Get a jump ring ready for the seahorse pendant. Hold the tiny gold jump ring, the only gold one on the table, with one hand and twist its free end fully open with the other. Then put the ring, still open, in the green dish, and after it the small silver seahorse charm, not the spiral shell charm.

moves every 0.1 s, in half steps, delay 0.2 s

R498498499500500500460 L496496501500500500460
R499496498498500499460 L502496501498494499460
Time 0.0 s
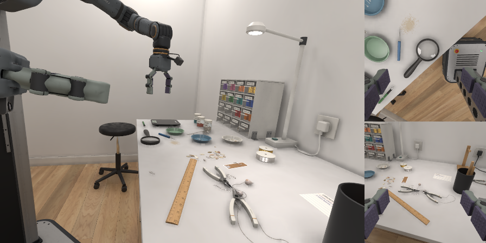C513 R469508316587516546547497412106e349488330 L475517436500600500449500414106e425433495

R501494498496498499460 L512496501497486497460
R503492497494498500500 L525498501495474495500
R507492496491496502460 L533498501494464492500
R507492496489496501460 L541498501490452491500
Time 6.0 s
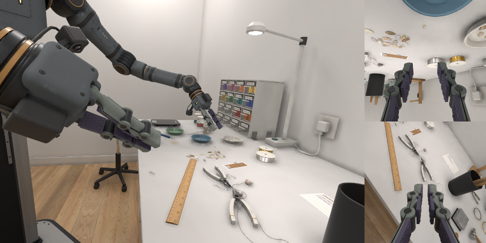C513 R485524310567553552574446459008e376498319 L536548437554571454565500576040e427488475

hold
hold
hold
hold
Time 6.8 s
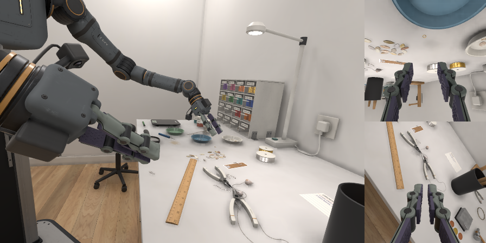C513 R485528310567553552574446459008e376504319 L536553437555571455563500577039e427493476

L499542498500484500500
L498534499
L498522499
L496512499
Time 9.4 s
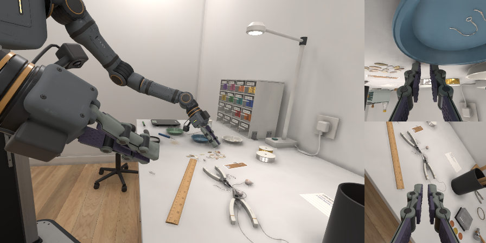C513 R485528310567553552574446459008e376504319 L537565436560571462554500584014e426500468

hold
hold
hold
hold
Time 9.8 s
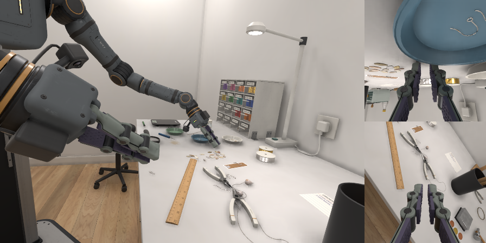C513 R485528310567553552574446459008e376504319 L537565436560570462553500585014e426500468

hold
hold
hold
hold
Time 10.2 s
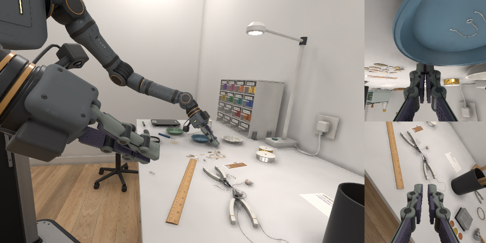C513 R485528310567553552574446459008e376504319 L537565436560570462554500584000e426500468

hold
L498486499504504499500
L499472498507510496500
L499456498512518493500
L495452495515524490500
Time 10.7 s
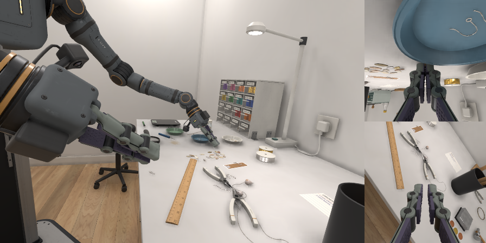C513 R485528310567553552574446459008e376504319 L537564436560571462555499584000e426500468

L493454490520530489500
L492460483520534487500
L492466477523536486500
L490472475521536485500
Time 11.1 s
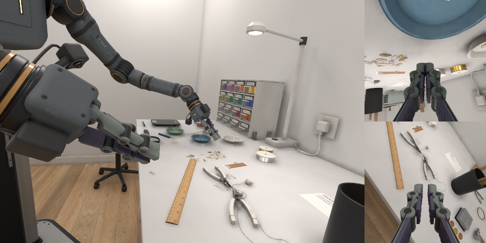C513 R485528310567553552574446459008e376504319 L537557435558571461565488575000e425497472

L493482481513524489500
L494490490505512495500
hold
hold
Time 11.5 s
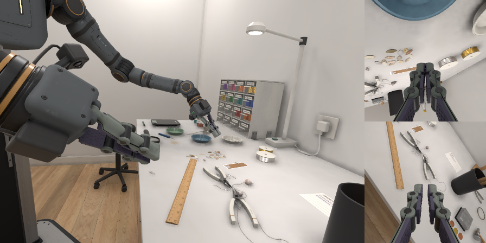C513 R485528310567553552574446459008e376504319 L535553431556571458578473557000e426496473

L493494488507512496500
L490490475513526489500
L487488463519536484500
L486488461519538483500
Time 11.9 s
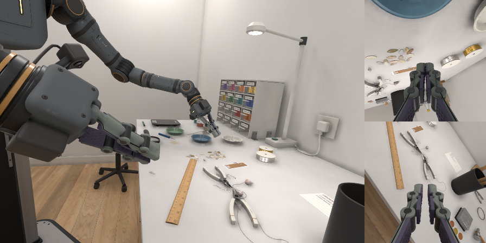C513 R485528310567553552574446459008e376504319 L535552430555572457579472555000e426496473

L486492461519538483500
L486494461519536484500
L488496461517536484500
L488496461517538482500
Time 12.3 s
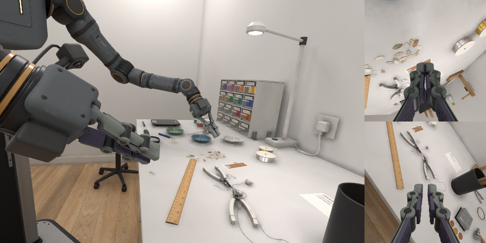C513 R485528310567553552574446459008e376504319 L533551423552572453586456528000e426497472

L487496463517538482500
L487496465518538480500
L487496465518536480500
L487496465518536480500
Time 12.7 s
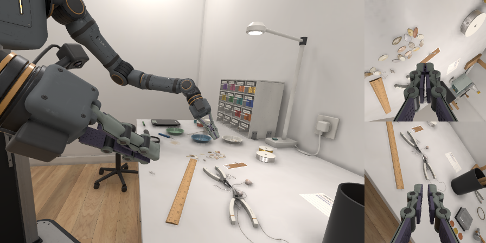C513 R485528310567553552574446459008e376504319 L531551416548572449584445502000e426499468

L487496465516536481500
L487498465516536481500
L488498468516536480500
L488498468516536480500
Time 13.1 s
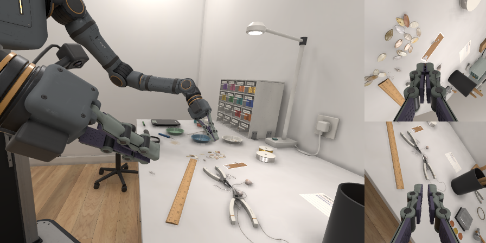C513 R485528310567553552574446459008e376504319 L529551409545572446574436476000e426501465

L488496468516538480500
L489496466516538480500
L488496468515536477500
L488496468515536477500
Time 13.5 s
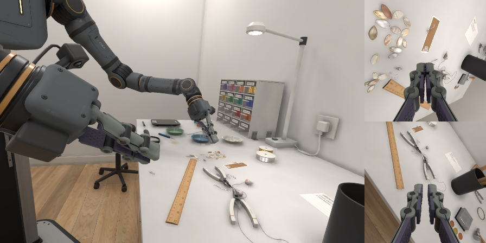C513 R485528310567553552574446459008e376504319 L528551403541572444556431454000e427502462

L488496468515536477500
L488496468514536479500
L488498468514536479500
L488498468513536477500
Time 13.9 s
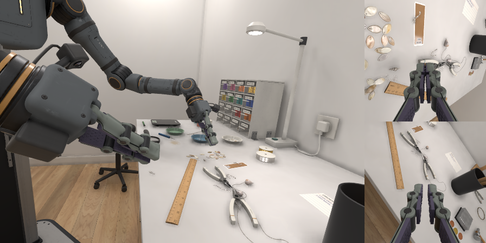C513 R485528310567553552574446459008e376504319 L526551397538572441533430436000e427504458

L488496468513536477500
L488496470513536477500
L488496470513536477500
L488498470513536477500
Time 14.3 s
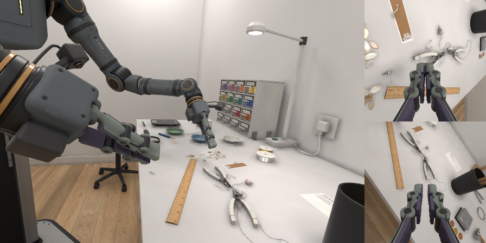C513 R485528310567553552574446459008e376504319 L525551392535572439510433427000e428505454

L488498468511536476500
L490496468511536476500
L488496468511536476500
L488496468511536476500
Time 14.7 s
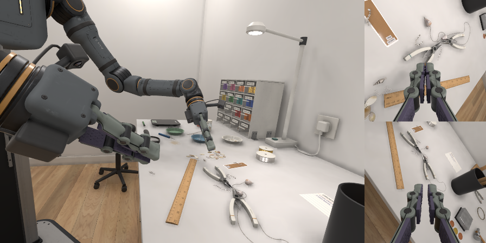C513 R485528310567553552574446459008e376504319 L523551386531571437479440422000e428506450

L488496468511536474500
L488498468509536474500
L488498468509536474500
L488496468509534475500
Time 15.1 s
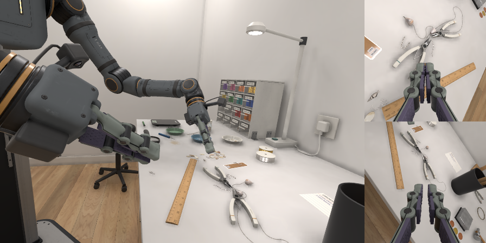C513 R485528310567553552574446459008e376504319 L521551380527571435456450426000e429507446

L488496468509534475500
L488498468509534474500
L488498468508536473500
L488496468508536473500
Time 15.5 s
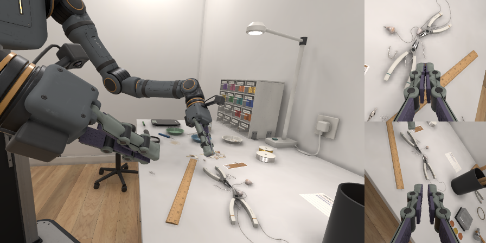C513 R485528310567553552574446459008e376504319 L519551374524571434430465437000e430507442

L489496466508536473500
L487498465508536473500
L487496465508534473500
L487496465508534473500
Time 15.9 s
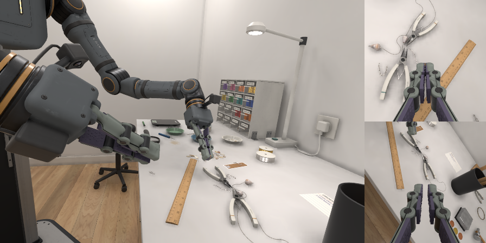C513 R485528310567553552574446459008e376504319 L518551368521570432415479452000e430507437

L487496465506534472500
L487498463506536472500
L487498463506536472500
L488496461506534472500
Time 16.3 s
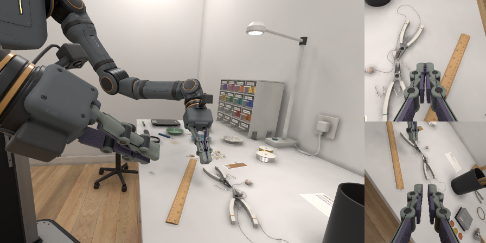C513 R485528310567553552574446459008e376504319 L516551362518570431404497472000e430507432

L486496461504534472500
R498500501 L487496459504534472500
R502510507 L485498458504534472500
R510522517499500502500 L485498458502534471500
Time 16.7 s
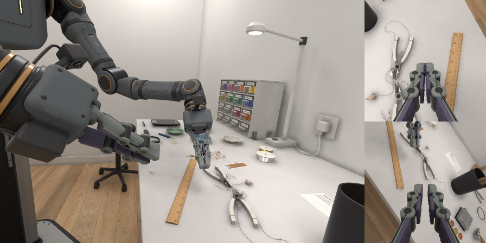C513 R485528310567553552574446459008e376504319 L514551353514569429402517498000e431507427

R517538528499498504500 L485496456502534471500
R523548537498498506500 L485498456502532471500
R528554541498496506500 L484496454501530473500
R530552542500496506500 L481496455501526475500
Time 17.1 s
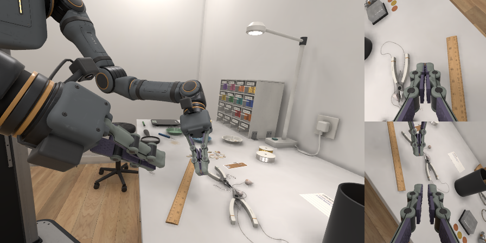C513 R487532312566554552575447460008e377503320 L512551346511569428407533517000e432506422

R530542535 L477496454499522481500
R527534530499500504500 L473498455497518487500
R523522523 L473498461496514493500
R516516519498500501500 L475496470
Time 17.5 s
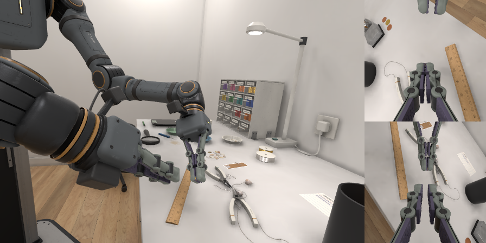C513 R494543320563556554578450462008e383498322 L508551337508567426419547534000e431505416

L484496483498504499500
R501500504
hold
hold
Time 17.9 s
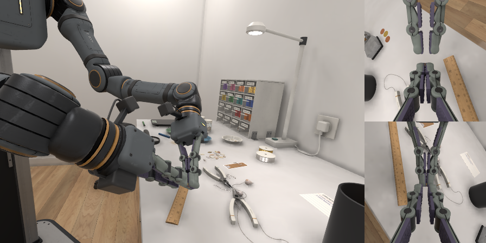C513 R497546323562557554578451462008e388494322 L505551332506566425421550537000e430505413

R496498501
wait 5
R502502507
R507506510
R513508514
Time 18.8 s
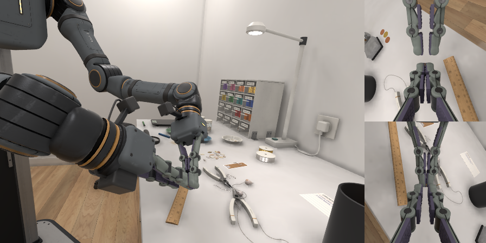C513 R497546323562557554578450462008e388494322 L505551332506566425421549537000e430505413

R511508511
R508506508
R502502507
R499498504e527448485
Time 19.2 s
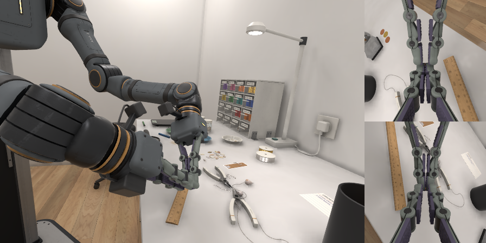C513 R500548325562557554578450462008e392488321 L505551332506566425421549537000e430505413

hold
hold
hold
hold
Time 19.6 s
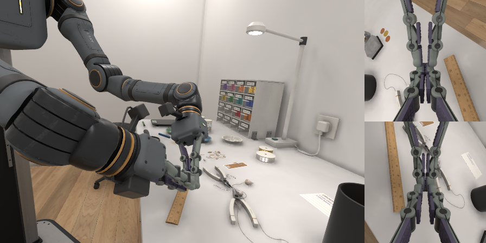C513 R501549326562557554578451462008e396480318 L505551332506566425421550537000e430505413

R493496502500500500492
hold
hold
hold
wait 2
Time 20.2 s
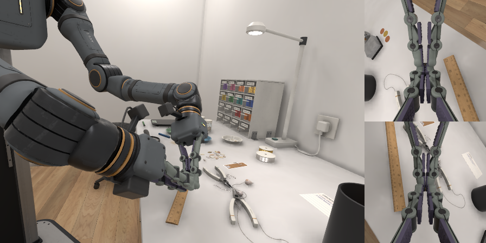C513 R501549325562557554579451462001e396479318 L505551332506566425421550537000e430505413

hold
hold
hold
hold
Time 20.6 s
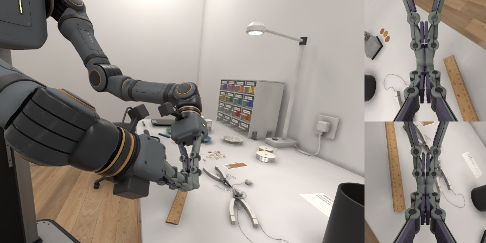C513 R501549325562557554578451462000e396479318 L505551332506566425421549537000e430505413

R493494502
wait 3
R493496502500500500510
R493496502500500500504
hold
hold
R493494504e495510503
R491492502e485534510
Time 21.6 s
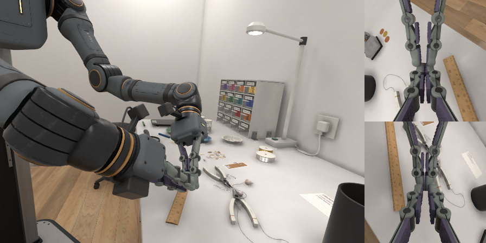C513 R501549325562557554578451462010e396479318 L505551332506566425421549537000e430505413

R488488499e473550515
R481486495e469554514
R479484492e475540510
R481486493e482524503
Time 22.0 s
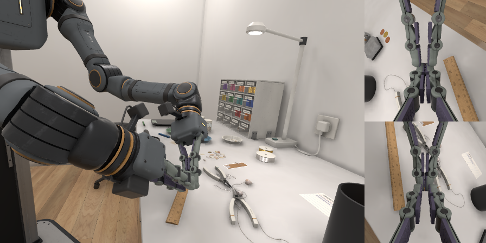C513 R501548325562557554579451462010e394485319 L505551332506566425421549537000e430505413

Re494508500
hold
R496496501
hold
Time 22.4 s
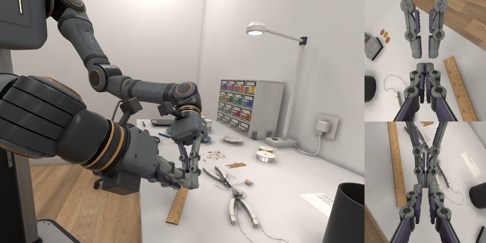C513 R498546323562557554579451462010e389491321 L505551332506566425421549537000e430505413

hold
L504498514502500501500
L511498528506498502500
L512498541516496502500
L506500547524496503500
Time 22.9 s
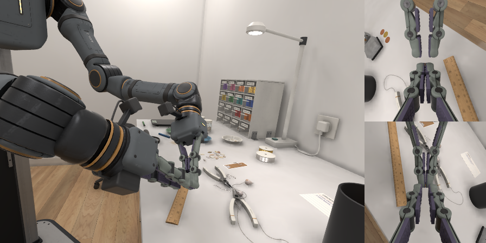C513 R498546323562557554579451462010e389492321 L505551332506566425421549537000e430505413

L496502551532494503500
L487502553538494504500
L482502551543492504500
L478502548545492504500
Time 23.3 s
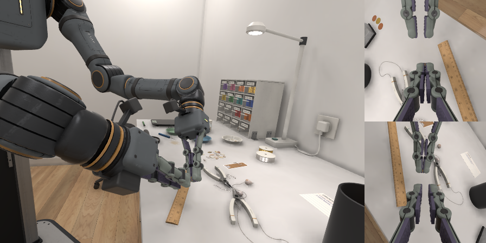C513 R498546323562557554579451462010e389492321 L507551340506575434420543541000e430505415

L479502546545492504500
L479502544543490504500
L479500544543490504500
L477502545543490502500
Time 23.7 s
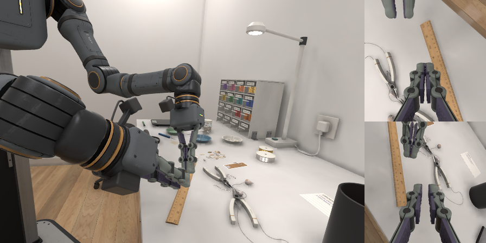C513 R498546323562557554579451462010e389492321 L504552350507590457416529547000e428506414

L476500547543492502500
L476502547543490502500
L476502549543490502500
L477504552541490501500
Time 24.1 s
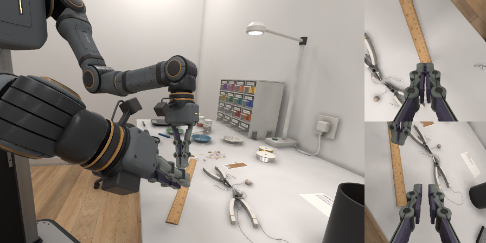C513 R498546323562557554579451462010e389492321 L500552358508598482413516547000e426506409

L475512551535492499500
L476522547529494500500
L483538533518496501500
L488548520
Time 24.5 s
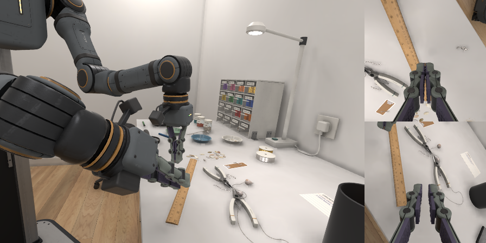C513 R498546323562557554579451462010e389492321 L497553366508600505410505544000e423507406

L493544509
L497534503
L498520499
L498512499
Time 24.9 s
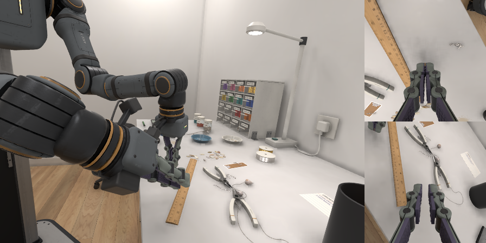C513 R498546323562557554579451462010e389492321 L494562372507598516409499542000e421508406

L498506499
L498504501
L498502501
hold
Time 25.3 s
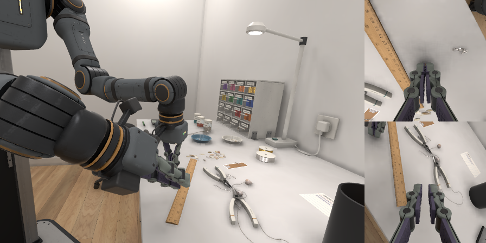C513 R498546323562557554579451462010e389492321 L494565372507599516409500542000e421508407

hold
L498500501500500500506
hold
hold
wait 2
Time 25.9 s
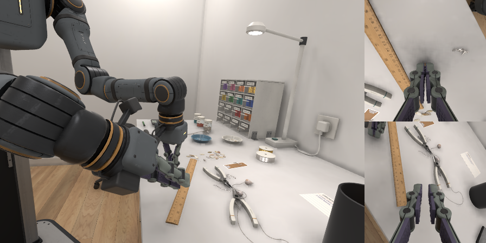C513 R498546323562557554579451462010e389491321 L494565372507599515409500542000e421508407

hold
hold
hold
hold
L498500501500500500510
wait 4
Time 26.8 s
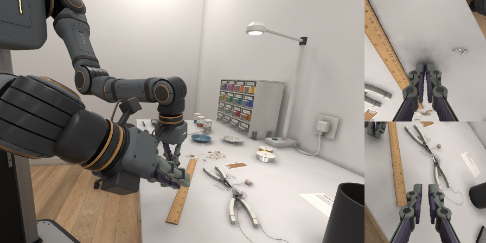C513 R498546323562557554579451462010e389491321 L494565372507599515409500542007e421508407

L498502501500500500492
hold
hold
hold
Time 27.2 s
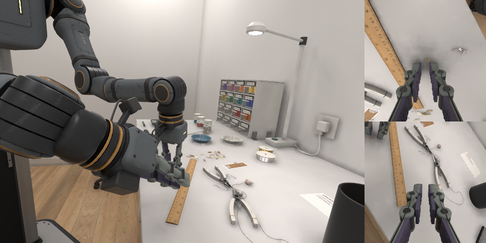C513 R498546323562557554579451462010e389491321 L494565372507599515409500542015e421508407

hold
L500496500500494500510
L498490499500488500500
L498488499500476500500
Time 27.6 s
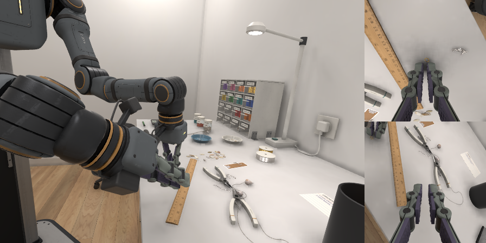C513 R498546323562557554579451462010e389491321 L494565372507599515409500542005e421508407

L494488498500464500500
L494492500500456500500
L492496500500454500500
L492498500500458500500
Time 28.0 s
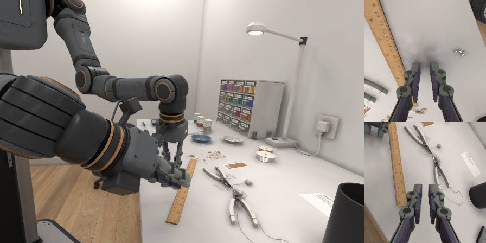C513 R498546323562557554579451462010e389492321 L494564372505599516406500533015e422507406

L492498498500464500500
L492498500500472500500
L494498500502480501500
L496500501
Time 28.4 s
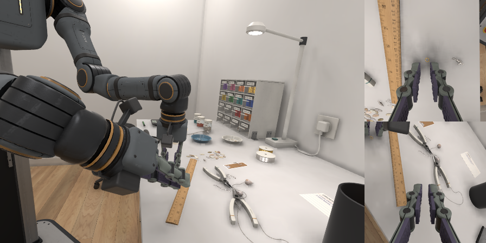C513 R498546323562557554579451462010e389492321 L493564371500599517400500503015e424506406

L496502499500496500500
L496504501
L498504501
L498504501
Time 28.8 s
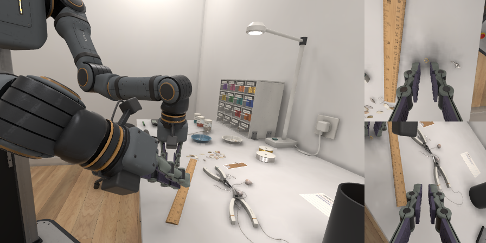C513 R498546323562557554579451462010e389492321 L492564371499598518400500494015e424506405

hold
L498502499
hold
hold
hold
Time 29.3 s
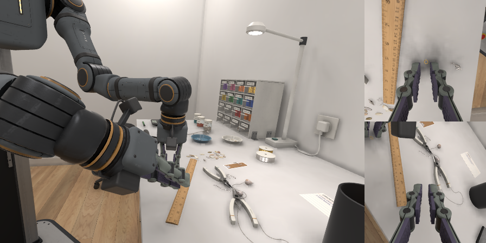C513 R498546323562557554579451462010e389492321 L492565371499599517400500494015e424506405

L498498499
L498496501500502500500
L498496501500516500500
L498496501500528500500
L496498501500524500500
L498500501501512498500
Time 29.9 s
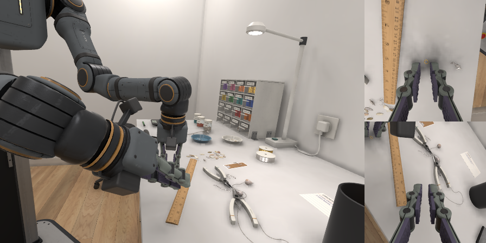C513 R498546323562557554579451462010e389491321 L492565371499598517400500494015e424506405

L498502501
hold
L498504501
hold
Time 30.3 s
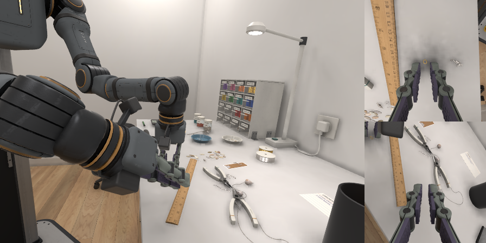C513 R498546323562557554579451462010e389492321 L492565372502598517400500507015e422507406

hold
L498504501500500500492
L499504502500500500492
L498504501500500500492
L499504502500500500486
hold
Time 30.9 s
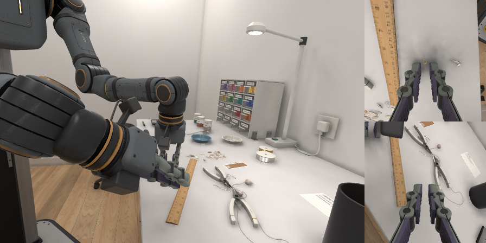C513 R498546323562557554579451462010e389491321 L492565371501598517400500508009e423507406

hold
hold
hold
hold
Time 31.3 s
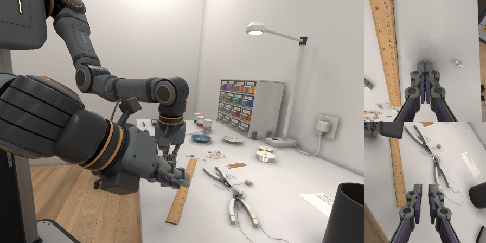C513 R498546323562557554579451462010e389491321 L492565371501598517400500508000e423507406

hold
L498496501500500500510
L499492502
L499492502494502500500
L499492502489506503500
L499496504482510503500
L499496504482510505500
